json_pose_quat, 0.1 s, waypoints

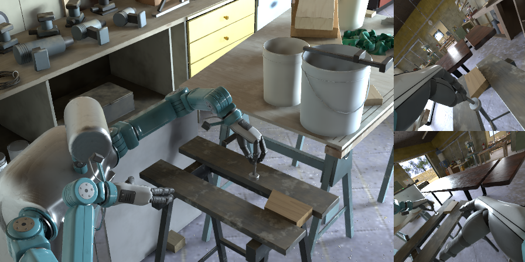R 471 -46 1009, -4 90 -43, 99 -3 -15, 96, tips 15 -12 123, 21 106 124, 4 106 125. L 667 288 913, 18 -6 -98, -95 23 -19, 0, tips 15 -41 124, 21 -50 125, 4 -56 126. Camera 1028 -1085 1899, -32 79 -52, 94 35 -4
{"right": {"position": [0.471, -0.046, 1.009], "rotation": [0.415, -0.633, -0.561, -0.335], "gripper": 0.096, "thumb": [0.015, -0.012, 0.123], "index": [0.021, 0.106, 0.124], "middle": [0.004, 0.106, 0.125]}, "left": {"position": [0.667, 0.288, 0.913], "rotation": [0.055, -0.616, 0.781, -0.079], "gripper": 0.000, "thumb": [0.015, -0.041, 0.124], "index": [0.021, -0.050, 0.125], "middle": [0.004, -0.056, 0.126]}}

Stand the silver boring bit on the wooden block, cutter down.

{"right": {"position": [0.470, -0.046, 1.009], "rotation": [0.416, -0.632, -0.562, -0.334]}, "left": {"position": [0.694, 0.273, 0.915], "rotation": [0.070, -0.597, 0.793, -0.094], "thumb": [0.016, -0.051, 0.121], "index": [0.020, -0.046, 0.123], "middle": [0.004, -0.050, 0.123]}}
